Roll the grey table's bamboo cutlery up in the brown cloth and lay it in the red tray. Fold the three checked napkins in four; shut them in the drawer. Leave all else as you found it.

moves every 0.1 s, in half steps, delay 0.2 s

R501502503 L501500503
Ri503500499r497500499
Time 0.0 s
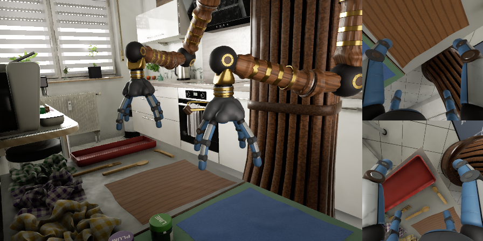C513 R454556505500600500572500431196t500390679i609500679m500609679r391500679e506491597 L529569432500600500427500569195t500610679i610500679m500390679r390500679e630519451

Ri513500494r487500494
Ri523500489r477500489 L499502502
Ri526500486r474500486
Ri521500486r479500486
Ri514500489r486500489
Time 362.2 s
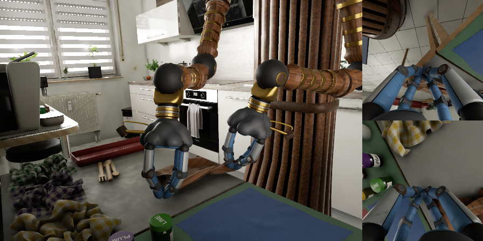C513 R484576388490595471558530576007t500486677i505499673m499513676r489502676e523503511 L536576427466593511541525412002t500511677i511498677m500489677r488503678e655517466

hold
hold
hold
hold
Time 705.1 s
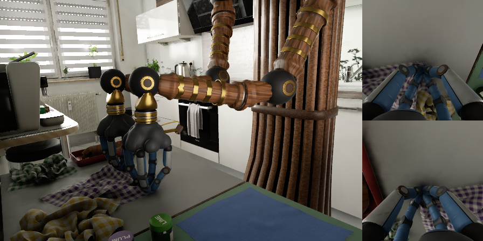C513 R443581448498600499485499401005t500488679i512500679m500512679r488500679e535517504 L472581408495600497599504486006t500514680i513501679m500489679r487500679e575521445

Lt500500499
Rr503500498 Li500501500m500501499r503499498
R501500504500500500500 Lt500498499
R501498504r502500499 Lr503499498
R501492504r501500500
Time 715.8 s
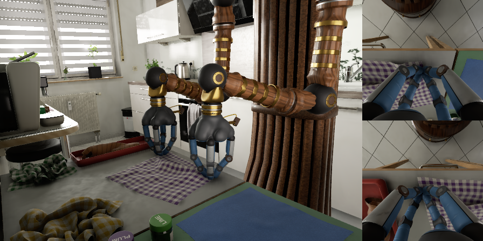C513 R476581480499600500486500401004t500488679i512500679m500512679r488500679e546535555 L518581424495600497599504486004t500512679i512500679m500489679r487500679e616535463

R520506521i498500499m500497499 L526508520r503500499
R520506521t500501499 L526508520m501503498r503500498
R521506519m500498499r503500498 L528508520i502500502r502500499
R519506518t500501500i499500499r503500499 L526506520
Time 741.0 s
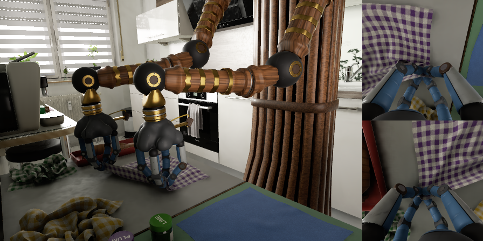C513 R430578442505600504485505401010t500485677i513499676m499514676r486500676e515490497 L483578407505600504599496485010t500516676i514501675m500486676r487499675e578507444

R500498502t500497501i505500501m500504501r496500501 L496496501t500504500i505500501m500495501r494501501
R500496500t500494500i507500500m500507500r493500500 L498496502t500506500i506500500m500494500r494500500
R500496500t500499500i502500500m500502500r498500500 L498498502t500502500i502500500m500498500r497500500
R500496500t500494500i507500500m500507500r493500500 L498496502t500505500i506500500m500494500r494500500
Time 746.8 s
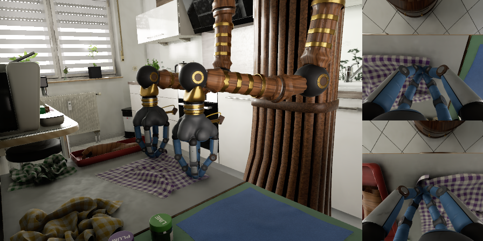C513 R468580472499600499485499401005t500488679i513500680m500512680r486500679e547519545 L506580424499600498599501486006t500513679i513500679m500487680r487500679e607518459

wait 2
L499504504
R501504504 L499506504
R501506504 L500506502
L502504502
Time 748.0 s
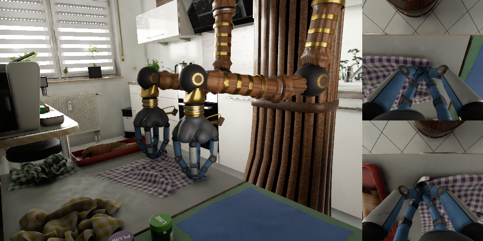C513 R469581472499600499485499401005t500488679i513500680m500512680r486500679e547519546 L506581424499600498599501486005t500512679i512500679m500487680r487500679e607518459

R515504515r502500499 L516504512
R521506519 L521506515
R524506521i498500499r503500499 L525506518
R526506522i498499499m501499499 L527506518i499500499
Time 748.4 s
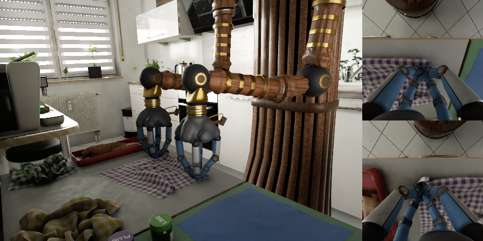C513 R471581474499600499485499401005t500488679i513500679m500512680r487500679e547519549 L508581425498600498599501486005t500511679i512500679m500487680r487499679e609519460

R524506521 L525506518
R524506521r503500499 L525506518i498501499
R526506522 L527506518
R526506522 L527506518m500502499
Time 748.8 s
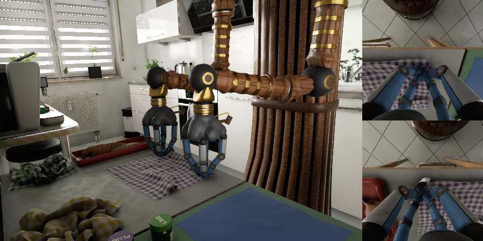C513 R476581478499600499485499401005t500489679i512500679m500513679r487500679e546520558 L513581428498600498599502486004t500511678i512499679m500487680r487499679e614520462

R526506524 L527506518
R524506523i498499499 L527506518i498501500
R524506521 L527506518t500501501
R524506521t500499499i497499499m500499499 L525506518t500502501
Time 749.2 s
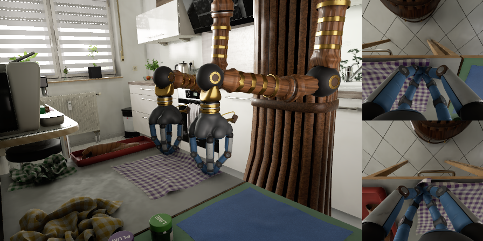C513 R482581482498600499485499401005t500489679i512500679m500513679r488500679e545520570 L519581432498600498599502486004t500511678i512500679m500487680r487499679e621520466

R523506519m500498499r503499498 L523506517
R517506516 L519506514
R512506513t500501500 L514506509
R506506509t500502499i496500498m500496498r505500498 L511506506
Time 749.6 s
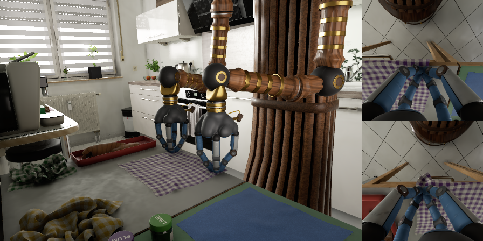C513 R487581486498600499485499401006t500487678i511500679m500513679r488500679e544519575 L523581434498600498599502486005t500512679i511500679m500487680r487500679e624520467

Rt500505498i492500496m500492496r509500496
Rt500507496i489501494m500489494r511500494
Rt500506497i490501495
Rt500505498i492500496m500492496r508500496 Li499502498
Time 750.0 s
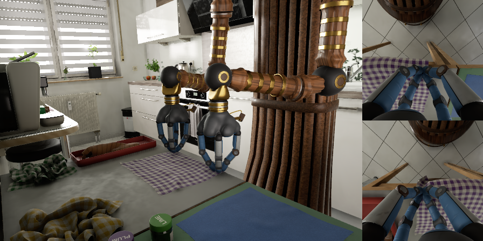C513 R488581487499600499485499401003t500489678i510500678m500511678r491500678e544519578 L525581435498600498599501486005t500512679i511500679m500487680r487500679e626520468

Rt500504498i493500496m500493496r507500496 Lm501502499
Ri494500497r506500497
Rt500503498i495501497m500494497r505501497 Li499500500m501502499
Rt500502499i496501498m500495498r504501498 Li499500500
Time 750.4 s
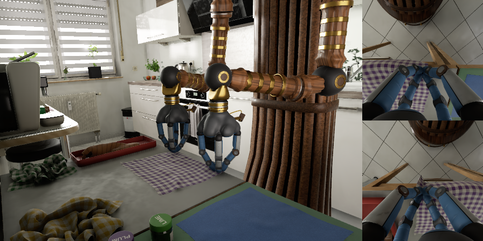C513 R488581487499600499485499401004t500488678i510499678m500511678r490499678e544519578 L525581435498600498599501486005t500512679i512500679m500487679r487500679e626520468

Rm500496498r504500498 Li499500500m500503498
Ri496500498 Lm500503499
Ri497500498r503500498
Rt500502499r503500499
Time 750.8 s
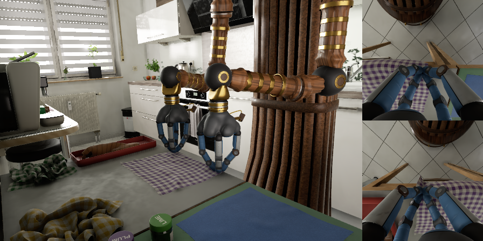C513 R488581487499600499485499401005t500487679i510500679m500512679r490500678e544519578 L525581435498600498599501486005t500512679i512500679m500488679r487500679e626520468

Ri497500499 Lt500500501
Lt500500501i499500500
Lt500501500m500503498
Rm500496498 Lt500500499
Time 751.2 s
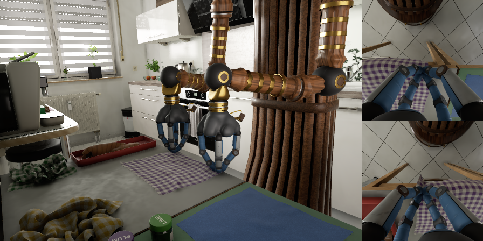C513 R488581487499600499485499401005t500487679i511500679m500512679r490500679e544519578 L525581435498600498599501486004t500512679i513500679m500488679r487500679e626520468

Rm500497499r502500499 Li498500499
Rt500502499i498500499
hold
hold
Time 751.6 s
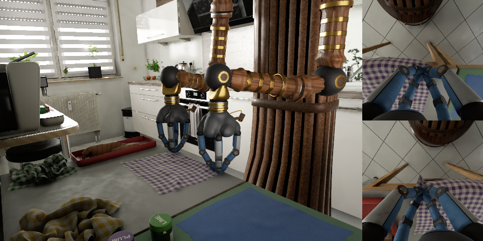C513 R488581487499600499485499401006t500487679i510500679m500512679r490500679e544519578 L525581435498600498599501486004t500512679i512500679m500489679r487500679e626520468

Rt500501499m500498499r501500499 Lm500502499
Ri499501499
Lr502500499
Rt500503499i497501499m500497499r503501499 Lt500499500
Rt500505498i494501497m500494497r506501497
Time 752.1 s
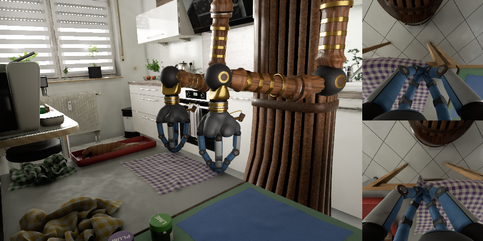C513 R488581487499600499485499401004t500488679i510500679m500511679r490500678e544519578 L525581435498600498599501486003t500512679i512500679m500489679r487500679e626520468

Ri493501496m500493496r507501496
Ri494500497r506500497 Lr503500499
Rt500502499i496500498m500496498r504500498
Ri497500499r503500499
Ri497501499m500497499r503501499
Rt500502499i498501499r502500499 Lm501502499
Rm500497499
Rr502500499 Lr503500498
Rt500502499i499500499m500498499
R499502504500500502500r501500499 L502500502r504500498
R499496504497500503500 L502496502500500502500
R501490504497500505500t500501499 L501490504497500505500i499500499m500501500r501500499
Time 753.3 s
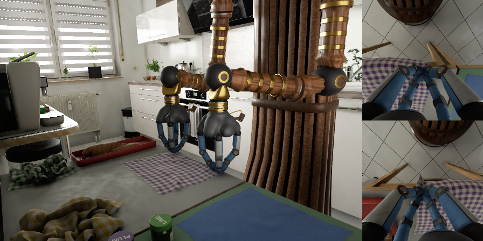C513 R488581487499600499485499401006t500487679i511499679m500512679r489500679e544519578 L525581435498600498599501486004t500512679i512500679m500488679r488500679e626520468

R501482504497500505500m500498499r502500500 L501482504497500505500t500502500i501500500m500498500r498500500
R501480504494500507500t500496500i504501501m500504500r496500501 L502480502496500507500t500507500i507500500m500493500r493500500
R501482504494502509500t500486501i517501501m500517500r483501501 L503482503494500507500t500514501i512500500m500487500r488500500
R501486504492502510500t500477500i526501500m500528501r476501501 L503486503492500509500t500516500i517500500m500483500r484500500
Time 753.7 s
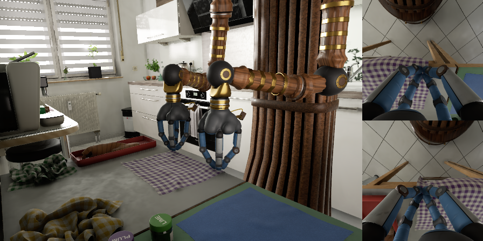C513 R488578487495600496486496401007t500486679i512499679m500513680r488499679e544518582 L525578435495600497599505486007t500513679i513500679m500487679r486500679e629520470

R502488502489500512500t500479500i524500500m500523500r476500500 L501488504491502512500t500517499i518500500m500481500r482500500
R503488505491500512500t500487499 L505490507489500514500t500515499i517500500m500483500r483500500
R507490506491500512500 L507488508489500514500
R507492508489500514500 L507490508491500512500
